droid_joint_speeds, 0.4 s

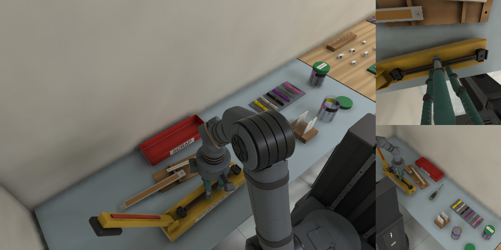R joints 18 86 19 124 -11 42 -57, 139 -335 77, 0 0 -100, -85 -53 0, 43. Torso joints 703. Base. Camera 452 -4 924, -38 -54 -75, -80 60 -4

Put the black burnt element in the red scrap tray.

[0.00, -0.01, 0.00, 0.00, -0.02, 0.00, 0.03, 0.85, 0.000, 0.000, 0.000, 0.000]
